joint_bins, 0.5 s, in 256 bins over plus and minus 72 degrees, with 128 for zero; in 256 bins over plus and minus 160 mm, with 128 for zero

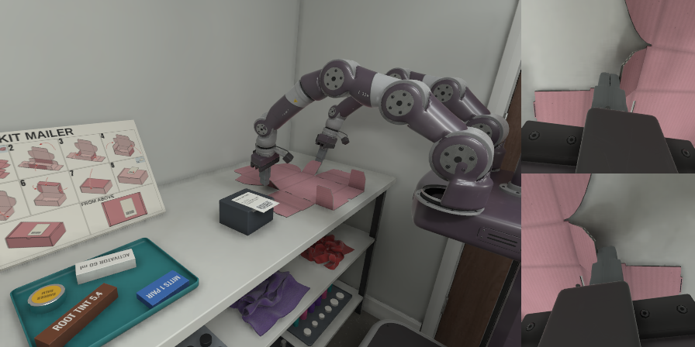R joints 6 49 19 61 19 44 -19, 612 -192 48, 18 21 -96, 3 -98 -21, 0. L joints 4 53 10 67 21 42 -19, 614 170 49, 18 -22 -96, -5 -97 22, 0. Torso joints 631. Base. Camera -14 902 423, 62 -70 -34, -74 -67 4

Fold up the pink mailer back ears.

113 124 126 131 111 127 156 0 113 124 126 130 111 128 156 14 128 128 128 128
